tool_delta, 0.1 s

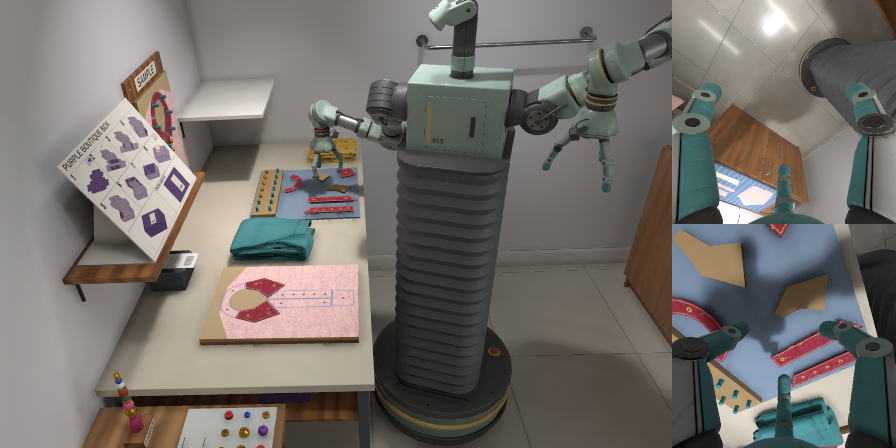R -95 966 1863, 0 100 -1, 45 -1 -89, 89, tips 0 -52 147, 45 26 147, -45 26 147. L 539 592 1088, 0 100 0, -94 0 34, 142, tips 0 82 147, 71 -41 147, -71 -41 147. Base. Camera 1073, -3 55 84, 100 5 0

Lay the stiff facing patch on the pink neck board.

R567446518501500507501t500500500i500500500m500500500 L500500500 B500500500
